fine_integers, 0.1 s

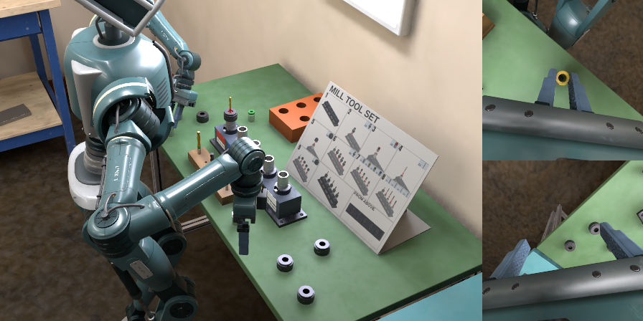R 261 -450 1030, 0 0 -100, 29 96 -1, 110. L 170 250 865, -39 -35 -85, -67 74 0, 20. Base. Camera 35 -1441 2014, 17 77 -61, 98 -21 0
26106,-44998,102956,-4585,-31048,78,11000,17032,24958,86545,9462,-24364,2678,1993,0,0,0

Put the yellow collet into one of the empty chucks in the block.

26127,-44993,102935,-4585,-31047,77,11000,17035,24957,86695,9468,-24369,2682,955,4,-1,0
